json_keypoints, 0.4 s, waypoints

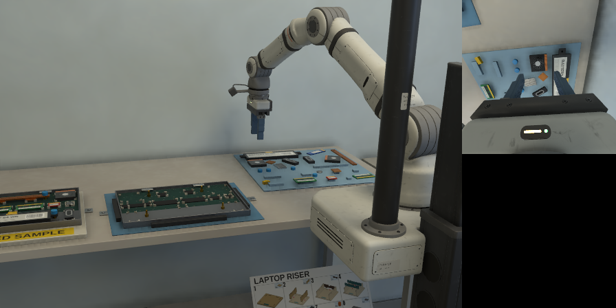R 726 146 938, 0 0 -100, 100 -4 0, 62. Base. Camera -994 756 1430, 91 -28 -30, -28 -96 1
{"arm": {"points": [725.6, 145.7, 1058.0, 684.9, 147.9, 937.9, 766.8, 144.3, 938.1]}, "base": [0.0, 0.0, 0.000]}

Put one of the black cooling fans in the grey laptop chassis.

{"arm": {"points": [725.4, 144.9, 956.4, 684.8, 147.1, 836.3, 766.7, 143.5, 836.6]}, "base": [0.1, 0.0, 0.000]}
